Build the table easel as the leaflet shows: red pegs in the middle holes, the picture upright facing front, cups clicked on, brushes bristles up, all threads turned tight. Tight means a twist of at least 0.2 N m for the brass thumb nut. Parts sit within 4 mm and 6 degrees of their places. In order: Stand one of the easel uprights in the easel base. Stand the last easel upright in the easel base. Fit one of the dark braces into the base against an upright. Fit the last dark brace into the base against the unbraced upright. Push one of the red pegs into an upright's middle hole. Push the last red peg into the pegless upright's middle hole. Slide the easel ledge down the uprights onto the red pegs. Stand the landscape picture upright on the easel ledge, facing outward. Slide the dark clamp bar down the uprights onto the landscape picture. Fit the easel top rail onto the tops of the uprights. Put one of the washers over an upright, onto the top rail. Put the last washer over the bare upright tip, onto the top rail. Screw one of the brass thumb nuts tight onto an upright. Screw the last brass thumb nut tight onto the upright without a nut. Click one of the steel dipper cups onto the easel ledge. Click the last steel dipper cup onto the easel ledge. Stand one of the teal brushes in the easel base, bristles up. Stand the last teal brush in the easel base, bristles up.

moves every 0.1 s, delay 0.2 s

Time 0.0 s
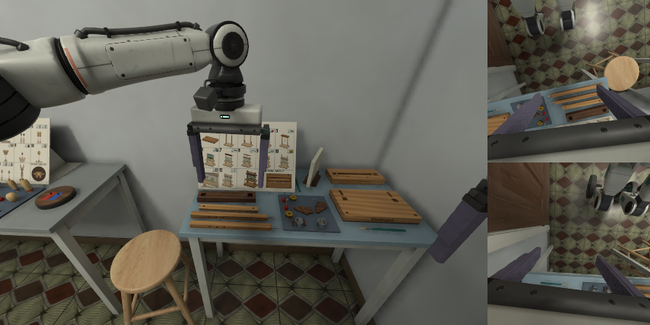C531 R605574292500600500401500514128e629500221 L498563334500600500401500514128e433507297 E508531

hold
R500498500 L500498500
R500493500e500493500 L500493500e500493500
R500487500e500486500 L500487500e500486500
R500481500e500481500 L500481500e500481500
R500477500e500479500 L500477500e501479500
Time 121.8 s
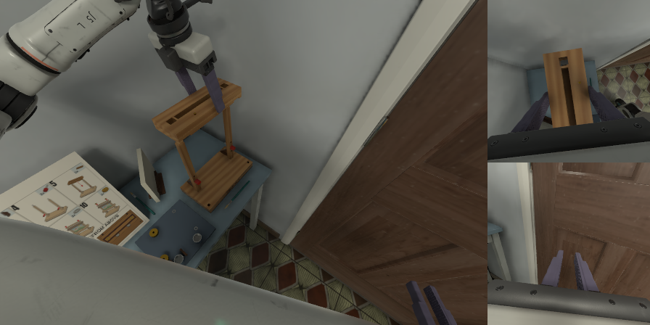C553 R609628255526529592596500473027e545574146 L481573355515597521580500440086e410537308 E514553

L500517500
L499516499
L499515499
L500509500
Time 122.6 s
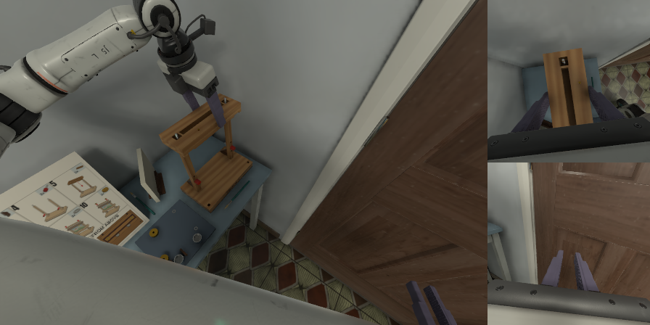C553 R609628255526529592596500473027e545574146 L481585355515597520580500440086e408542307 E514553

L500524500
L500531500
L500532500
L500532499
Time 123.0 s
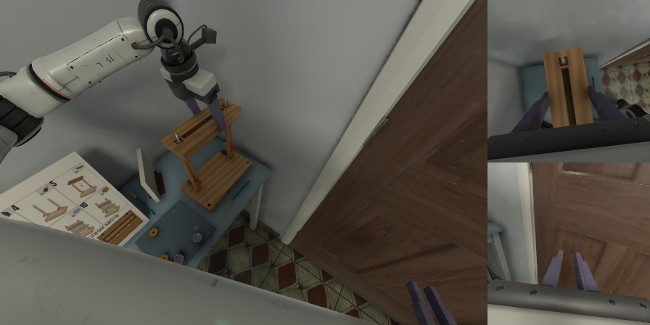C553 R609628255525529592596500473027e545574146 L481590355515597520580500440086e408545306 E514553

L500532500
L500532500501500500500
L501532499
L500532500
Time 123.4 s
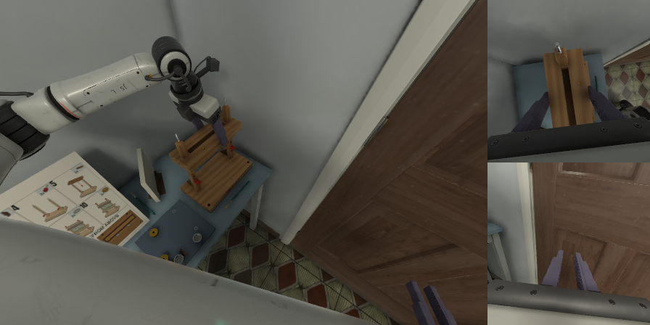C553 R609628255526529592596500473027e545574146 L481604355515597520580500440086e407551304 E514553

L500530500
L500523500
L500515500
L500510500
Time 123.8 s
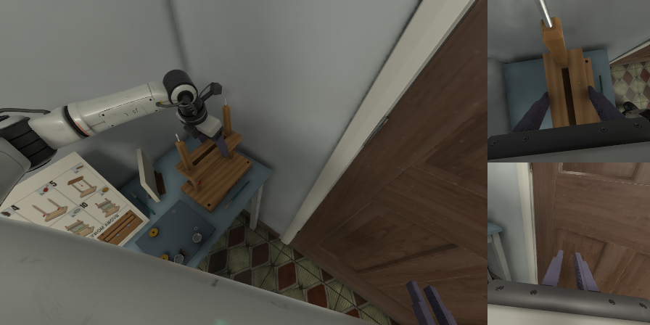C553 R609628255526529592596500473027e545574146 L481620355515597521580500440086e407556302 E514553

L500509500500500500518
L500505499
hold
hold
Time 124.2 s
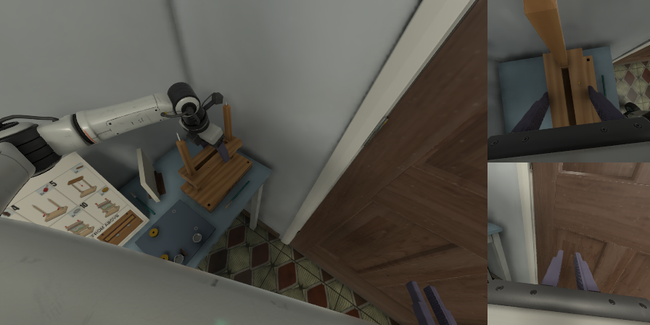C553 R609628255525529592596500473027e545574146 L481626356516597521580500440086e407559301 E514553

L499501500
hold
hold
hold
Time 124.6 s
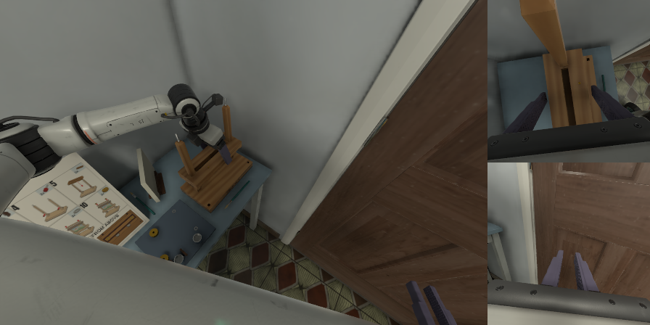C553 R609628255525529592596500473027e545574146 L481627356516597521580500440104e407559301 E514553

L500487500
L500474500500501500500
L501472500500505501500
L501477500500510502500
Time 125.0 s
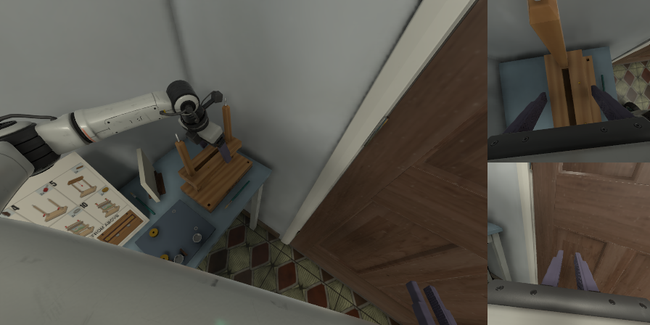C553 R609628255526529592596500473027e545574146 L481623356516597521580500439104e407558301 E514553

L501480502500515502500
L499481504500517503495
L496482506500518503500
L493482507500518503483
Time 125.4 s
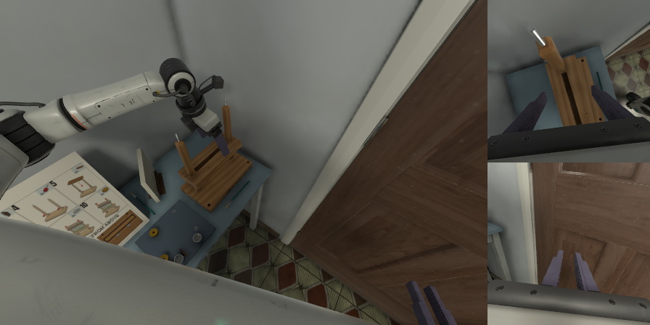C553 R609628255526529592596500473027e544574146 L481613356516597518568502426104e407553303 E514553

L490483507500518503500
L487483507500518503488
L484485507500519502500
L482487505500519502488
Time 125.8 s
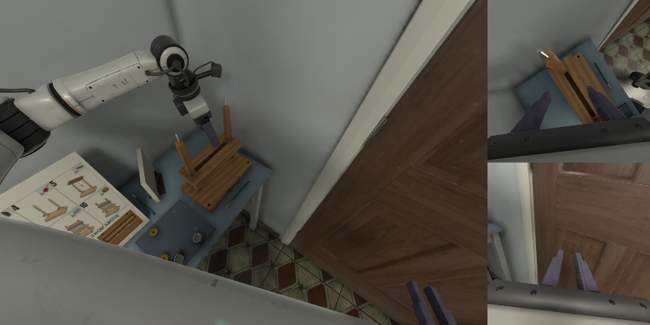C553 R609628255526529592596500473027e544574146 L479606359516598514547505412087e407549305 E514553

L481488503501518503500
L478490502501518503488
L476492500500518503500
L474495498500518503489
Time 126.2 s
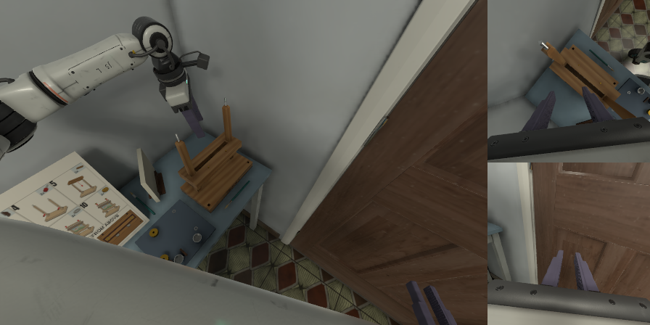C553 R609628255526529592596500473027e544574146 L470599361516598510516507402053e405545304 E514553

L474498496500518503500
L473499493500518503496
L471502490500519503500
L470505488500519503500
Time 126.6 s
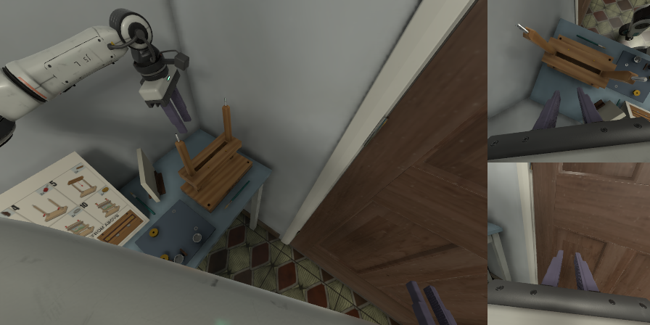C553 R609628255525529592596500473027e545574146 L458597360514599506488508401036e400543301 E514553

L470507486500518503500
L471508485500518503500
L471511484500518503500
L471513483500518503500
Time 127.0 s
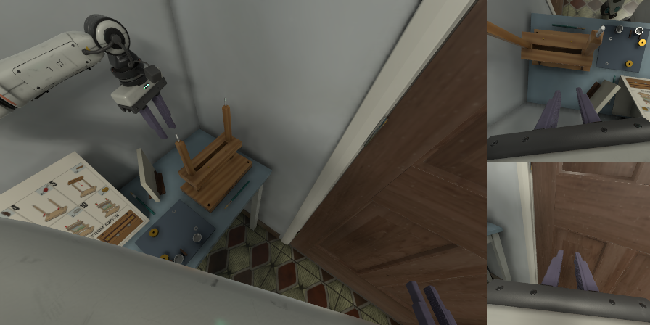C553 R609628255525529592596500473027e545574146 L445599354511599503460507409036e392542295 E514553

L471514483500518503500
L472515483500519503500
L475516484500519503500
L478516486500518503500
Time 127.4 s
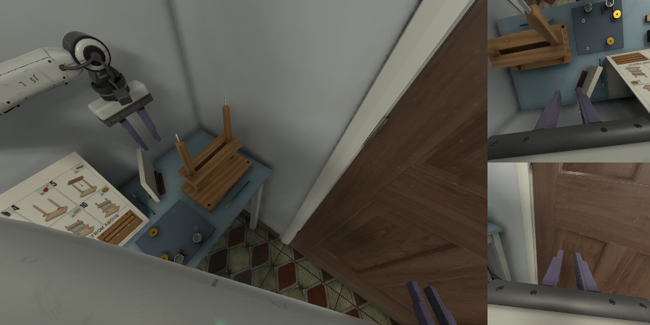C553 R609628255525529592596500474027e545574146 L433604348508600501439506421036e384541286 E514553

L481517488500518503500
L484517491500518503500
L489515495500516503500
L493512498500513502500
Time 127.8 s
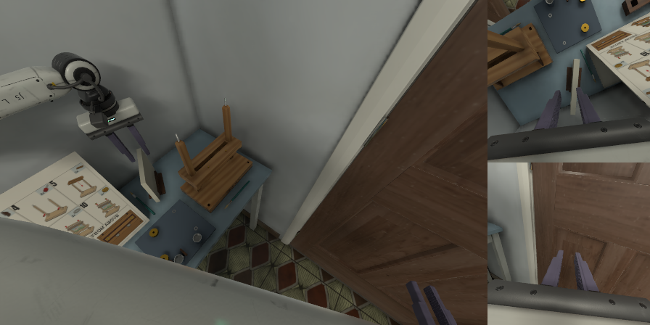C553 R609628255525529592596500473027e545574146 L422613341503600500416502445036e379540279 E514553

L496507500500508501500
hold
hold
hold
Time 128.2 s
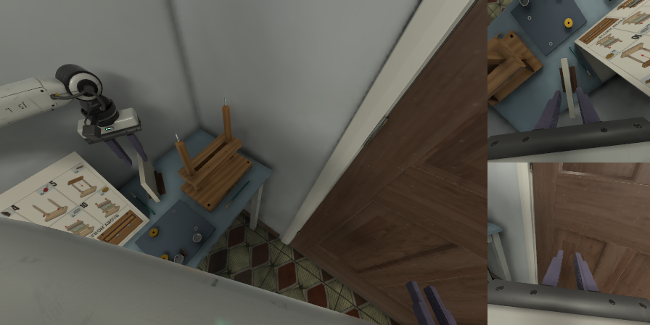C553 R609628255526529592596500473027e545574146 L419617340500600500408500460036e378540278 E514553

L501512499
L501524499
L500527500
L500523500
L500514500501500500500
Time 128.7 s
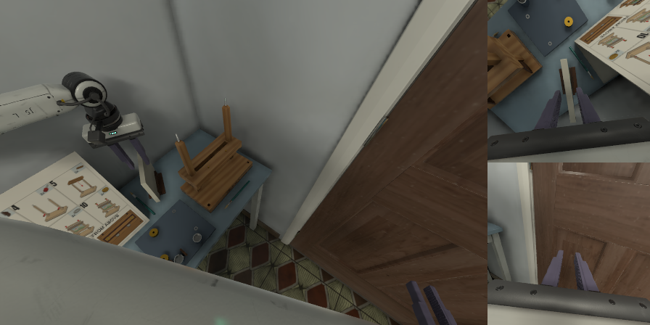C553 R609628255526529592596500473027e545574146 L420622340500600500408500460036e379542278 E514553

hold
hold
L500499500500500500464
hold
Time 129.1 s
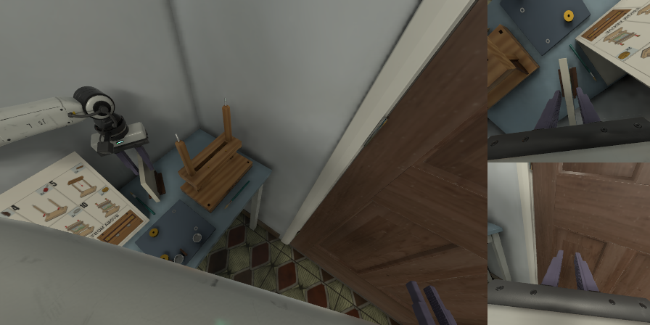C553 R609628255526529592596500473027e545574146 L420629340500600500408500460036e379544279 E514553

hold
hold
hold
hold
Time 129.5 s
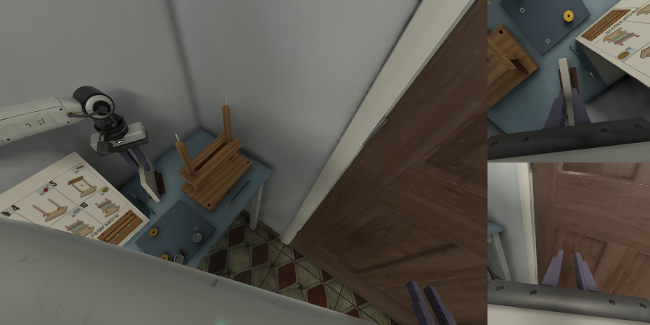C553 R609628255526529592596500473027e545574146 L420628340500600500408500460015e379544279 E514553

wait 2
L501487500
L501474500500499500500
L501474499500494499500
L503480497499489499500
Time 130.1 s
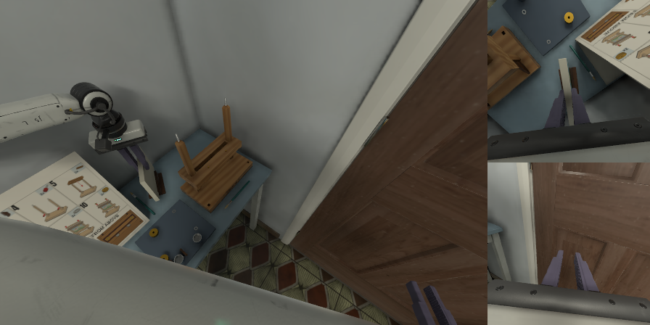C553 R609628255526529592596500473027e545574146 L420625340500600500409500460014e379543278 E514553

L505485494499485499500
L508487493499483498500
L512488489499482498500
L515489487499482499500
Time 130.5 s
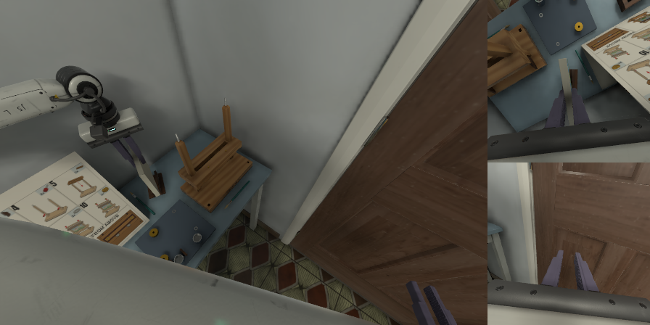C553 R609628255526529592596500473027e545574146 L421616338502600500418501443014e378540277 E514553

L517490485498482499500
L520490484498481499500
L524490482499481499500
L526491481499482499500e502497504
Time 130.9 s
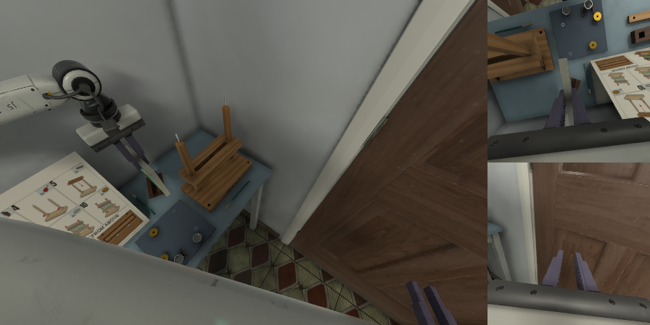C553 R609628255526529592596500473027e545574146 L428611332504600499437501422014e377539276 E514553

L528491482498482499500
L530491483498481500500
L533492482498481500500
L536492482498481500500
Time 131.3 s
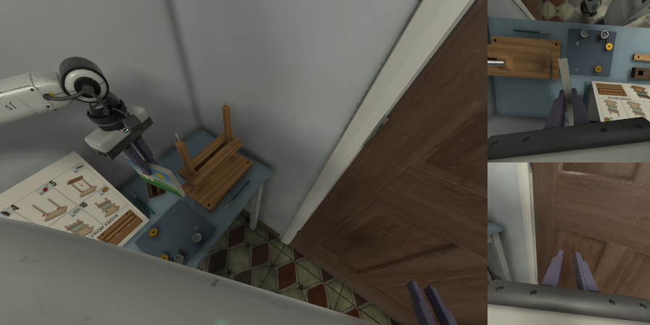C553 R609628255526529592596500473027e545574146 L440607324505600498462500408014e378538278 E514553

L538492484499481500500
L538492486499481500500
L537492488499482500500
L537493490499482500500
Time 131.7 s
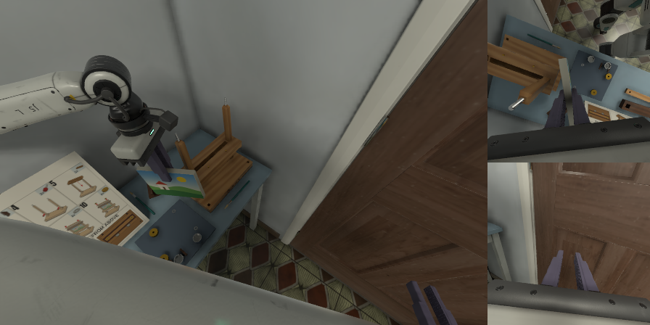C553 R609628255526529592596500473027e545574146 L456603316505600498490498401014e384542286 E514553

L537494492499481500500e529505526
L537493494499481501500e530503526
L535493497499481501500e532503524
L533494500499481501500e532503521
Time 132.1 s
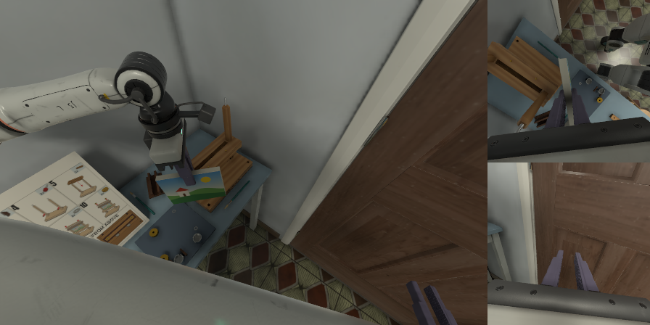C553 R609628255526529592596500473027e545574146 L473600312504600498519497402014e395545297 E514553

L532495503500482501500e533501519
L531495505501482501500
L527495508501481501500e529494514
L523495511500481501500e522487511
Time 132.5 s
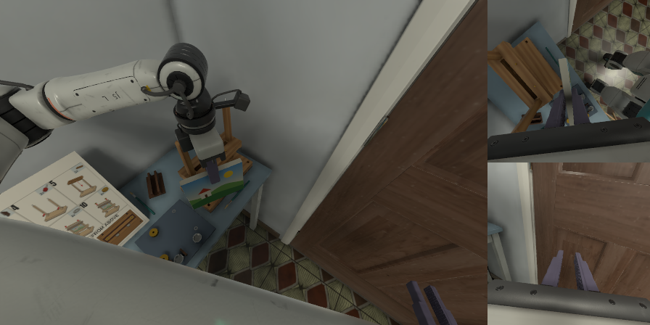C553 R609628255526529592596500473027e545574146 L488598312503600498546497411014e411546307 E514553

L519495513500482500500e519489508
L515496517501482501500e519493507
L510496526502484501500
L503495535501488501500
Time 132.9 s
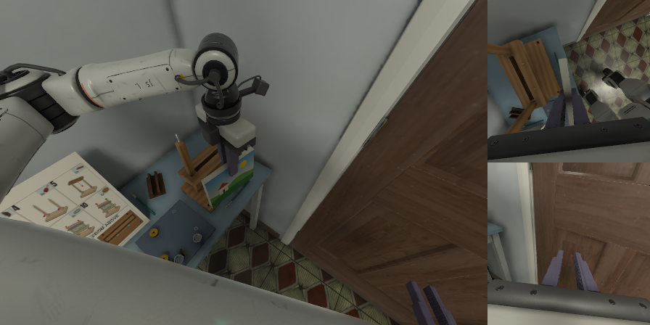C553 R609628255526529592596500473027e544574146 L498596318501600499569498428014e422542313 E514553

L490496542501493500500
L478498543
L471499538
L471499529
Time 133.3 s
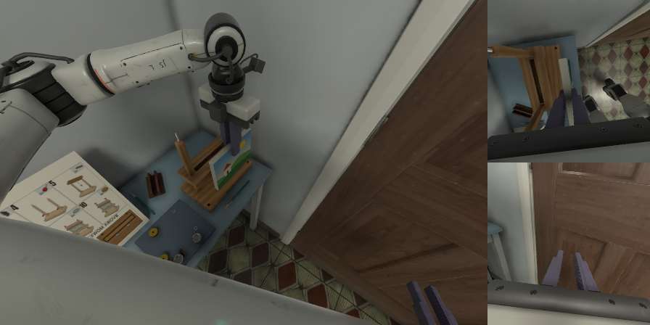C553 R609628255526529592596500473027e544574146 L496594334500600500580500440014e426540314 E514553

L482499515
L494499504
hold
hold
